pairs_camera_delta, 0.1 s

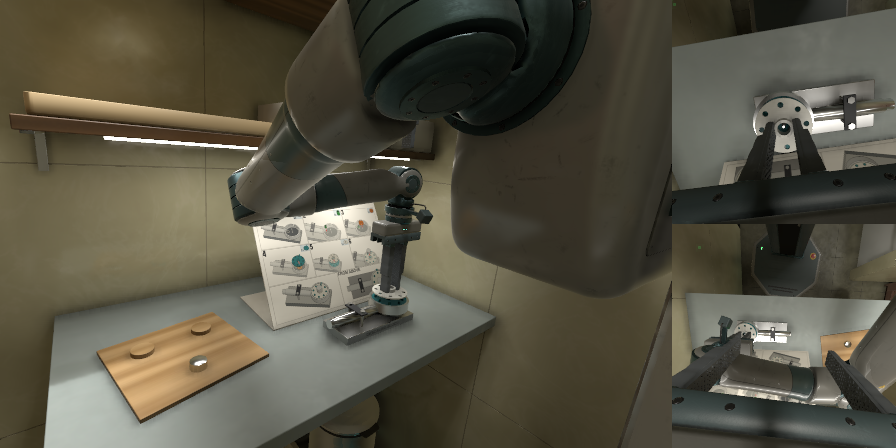R 81 -155 586, -7 97 21, -84 6 -53, 128. L 136 154 807, -8 97 21, -79 7 -61, 26. Base. Camera 406, 8 -97 -22

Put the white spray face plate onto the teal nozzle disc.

R: position x=+0 y=+0 z=+0 rotation rx=+0.0 ry=+0.0 rz=+0.0 | L: position x=-1 y=+7 z=+1 grip=-26
